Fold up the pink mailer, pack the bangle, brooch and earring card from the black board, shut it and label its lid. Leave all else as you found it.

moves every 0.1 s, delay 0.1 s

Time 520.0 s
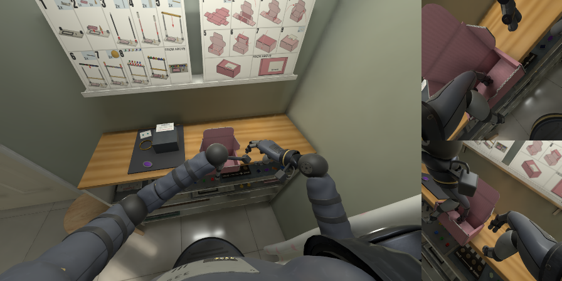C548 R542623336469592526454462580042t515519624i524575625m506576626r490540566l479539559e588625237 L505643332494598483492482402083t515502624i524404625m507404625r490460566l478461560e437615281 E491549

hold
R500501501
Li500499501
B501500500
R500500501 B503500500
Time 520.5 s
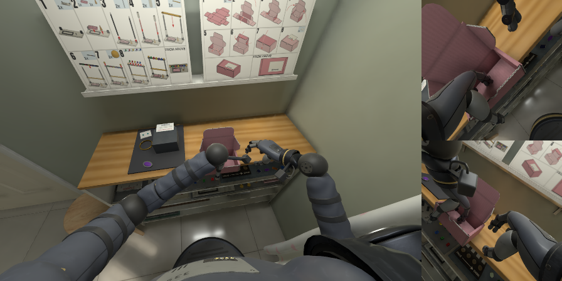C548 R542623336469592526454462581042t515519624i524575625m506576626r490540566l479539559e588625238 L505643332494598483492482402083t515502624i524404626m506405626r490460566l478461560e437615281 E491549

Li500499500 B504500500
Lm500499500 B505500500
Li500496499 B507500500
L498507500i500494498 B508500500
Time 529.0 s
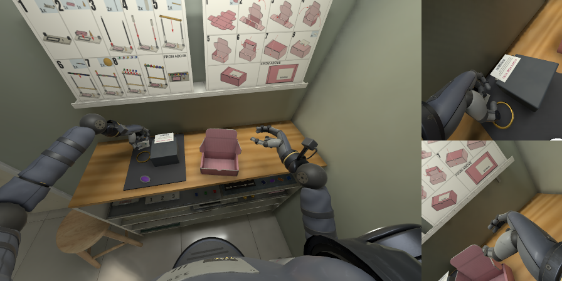C548 R543599344420525554556500583042t515519624i524575625m506576626r490540566l479539559e573630229 L416636359518598487464495407017t516476606i517432608m506457574r490460566l478461560e379590266 E491549

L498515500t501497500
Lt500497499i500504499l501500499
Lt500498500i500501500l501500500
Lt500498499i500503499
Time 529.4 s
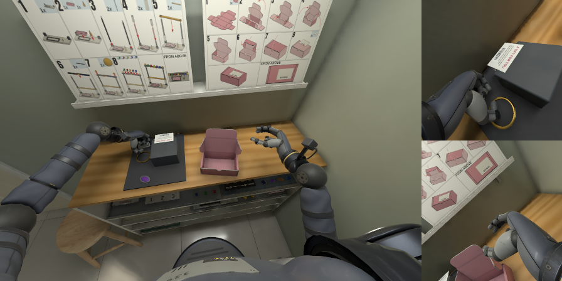C548 R543599345419524554556500583042t515519624i524575625m506576626r490540566l479539559e573630229 L416640360517598488464495407014t517474606i517434607m506457574r490460566l479461559e380591266 E491549

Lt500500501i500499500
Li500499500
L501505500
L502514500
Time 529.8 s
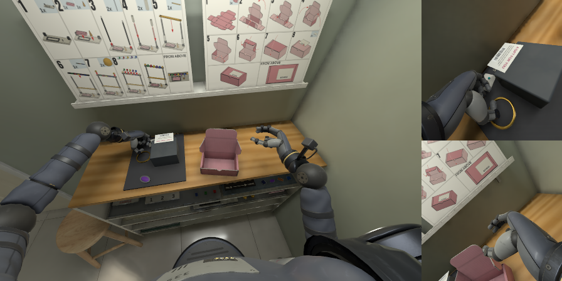C548 R543599345419524554556500583042t515519624i524575625m506576626r490540566l479539559e573630229 L416640360517598488464495407014t517474607i517433607m506457574r490460566l479461559e380592266 E491549

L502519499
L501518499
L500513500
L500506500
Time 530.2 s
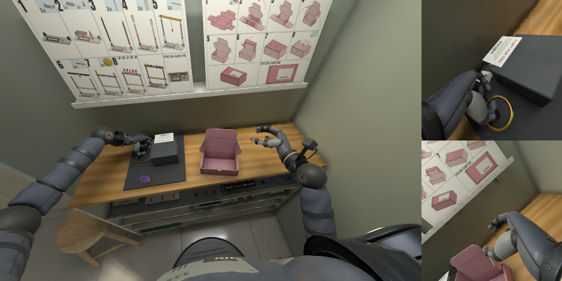C548 R543599344419524554556500583042t515519624i524575625m506576626r490540566l479539559e573630229 L416648359517598488464495407014t517474607i517433607m506457574r490460566l479461559e382594266 E491549

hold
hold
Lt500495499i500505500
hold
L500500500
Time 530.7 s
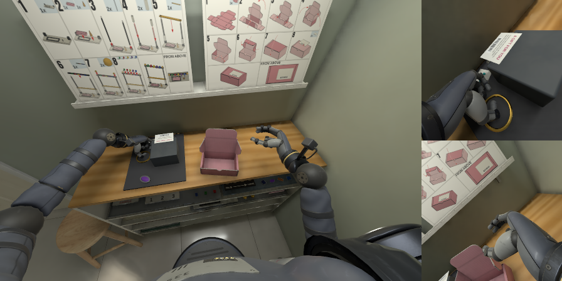C548 R543599345419524554556500583042t515519624i524575625m506576626r490540566l479539559e573630229 L416648359517598488464495407012t517472606i517435608m506457574r490460566l479461559e382594266 E491549

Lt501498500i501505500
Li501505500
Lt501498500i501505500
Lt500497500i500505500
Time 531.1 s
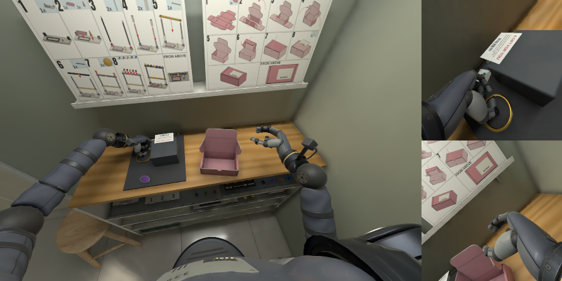C548 R543599345419524554556500583042t515519624i524575625m506576626r490540566l479539559e573630229 L416648359517598488464495407005t518469606i518440608m506457574r490460566l479461559e382595266 E491549

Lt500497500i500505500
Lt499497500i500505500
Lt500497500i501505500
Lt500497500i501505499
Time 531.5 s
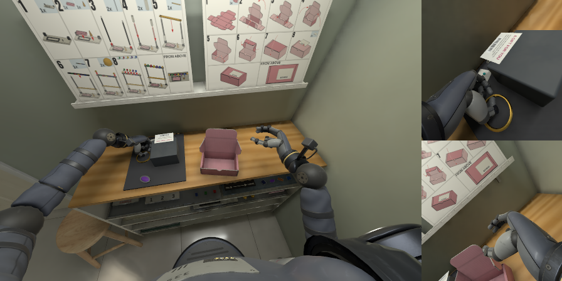C548 R543599345419524554556500583042t515519624i524575625m506576626r490540566l479539559e573630229 L416648359517598488464495407000t517465606i519446608m506457574r490460566l479461559e382595266 E491549

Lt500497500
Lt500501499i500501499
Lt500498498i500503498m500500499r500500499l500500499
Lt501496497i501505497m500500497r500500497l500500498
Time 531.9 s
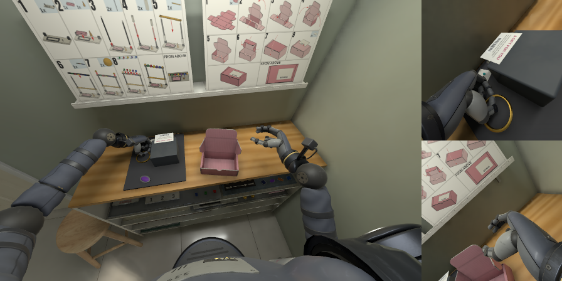C548 R543599345419524554556500583042t515519624i524575625m506576626r490540566l479539559e573630229 L416648359517598488464495407000t517464606i519448608m506457574r490460566l479461559e382595266 E491549

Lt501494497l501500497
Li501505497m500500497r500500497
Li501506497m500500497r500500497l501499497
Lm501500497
